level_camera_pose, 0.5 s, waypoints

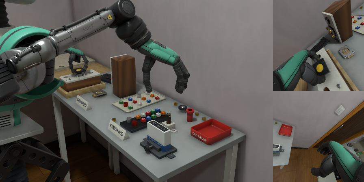R 62 302 746, 1 100 -1, 100 -1 7, 60, tips 15 9 124, 21 84 125, 4 84 125, -12 85 122, -27 87 109. L -328 523 1582, -1 100 -2, -82 -2 -57, 53, tips 15 -13 124, 24 -81 125, 6 -81 125, -10 -42 56, -22 -42 51. Base. Camera 645, -1 39 92, 100 3 0
R515575437501600499600499507060t500500500i500500500m500500500r500500500l500500500 L418631645499600498418498443053t500500500i500500500m500500500r500500500l500500500 B500500500

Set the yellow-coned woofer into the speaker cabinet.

R515575437501600500600499507060t500499500 L418633646499600498418498443038t501482497i500509499m500510498r499500501l501501501
